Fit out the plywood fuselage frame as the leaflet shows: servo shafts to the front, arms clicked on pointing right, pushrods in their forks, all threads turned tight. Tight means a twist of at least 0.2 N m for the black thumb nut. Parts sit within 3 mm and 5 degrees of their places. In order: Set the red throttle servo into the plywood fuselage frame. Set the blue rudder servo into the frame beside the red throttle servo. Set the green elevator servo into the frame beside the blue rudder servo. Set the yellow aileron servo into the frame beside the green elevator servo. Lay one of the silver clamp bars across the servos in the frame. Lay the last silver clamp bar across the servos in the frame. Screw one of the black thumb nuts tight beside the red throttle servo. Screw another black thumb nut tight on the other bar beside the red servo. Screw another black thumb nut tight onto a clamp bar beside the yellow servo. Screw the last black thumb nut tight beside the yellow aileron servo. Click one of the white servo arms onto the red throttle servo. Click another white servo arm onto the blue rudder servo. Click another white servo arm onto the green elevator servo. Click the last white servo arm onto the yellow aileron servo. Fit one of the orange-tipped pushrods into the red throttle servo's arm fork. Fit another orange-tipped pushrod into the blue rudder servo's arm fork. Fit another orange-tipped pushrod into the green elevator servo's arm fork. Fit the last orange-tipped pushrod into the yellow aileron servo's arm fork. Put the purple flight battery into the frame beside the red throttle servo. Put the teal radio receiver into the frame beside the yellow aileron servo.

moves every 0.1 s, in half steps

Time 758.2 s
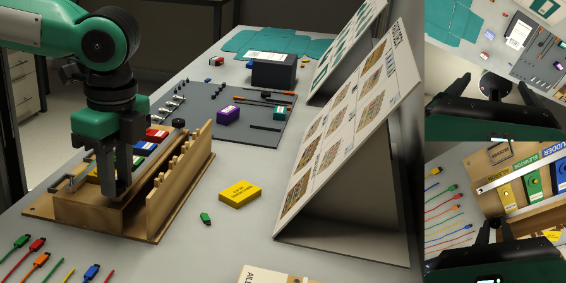C525 R470590399499600499554501584025e380520413 L510530603500600500502500400110e464488685

R497496501500616500500e503506499
R497496501498620499492
R499496502498620499500
R499496502500622500500
R499496502501622498500
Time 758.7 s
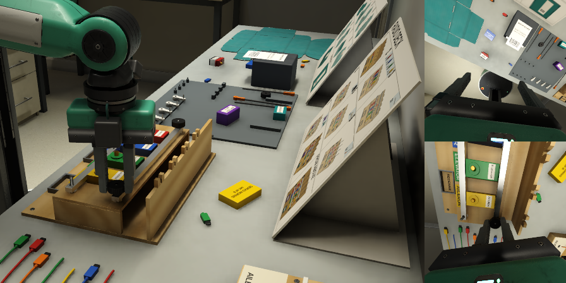C525 R470590399499600499600501492024e380520413 L510530603500600500502500400110e464488685

R499496502499622497500
R499496502498620499500e506508499
R499496502498620499500
R499496502499620497500
R499496502499620497500
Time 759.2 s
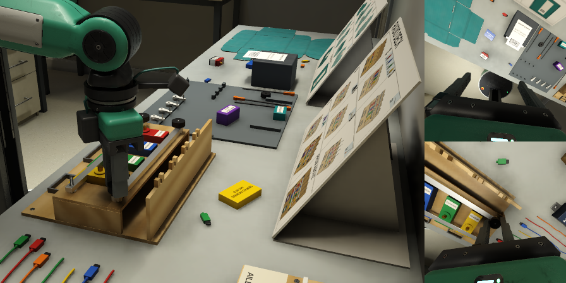C525 R470590399499600499539500408024e380520413 L510530603500600500501500400110e464488685

R499496502498620499500
R499496502498622499500
R500496500498620499500
R500496500498622499500e501510498
R498496499498622499500
